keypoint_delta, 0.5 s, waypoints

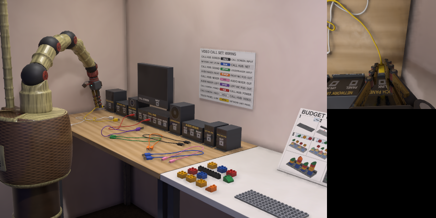R -456 588 2823, 15 98 11, -62 0 79, 18. Base. Camera 1451, 0 21 98, 100 0 0

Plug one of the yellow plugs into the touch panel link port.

R523510516490499518512499490 B500500500
